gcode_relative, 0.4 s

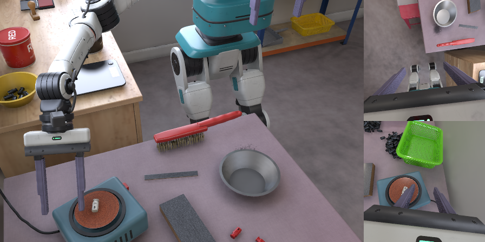R 620 -698 123, 59 -18 -79, -17 -98 9, 64. L 369 -50 344, 0 0 -100, 0 -100 0, 128. Camera 1120 -616 764, -69 27 -67, 36 93 0

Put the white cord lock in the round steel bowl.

T1 G91 G1 X0.9 Y45.2 Z3.8 A4.3 B4.5 C-0.4 S40.2
T2 G91 G1 X0.0 Y-0.1 Z0.0
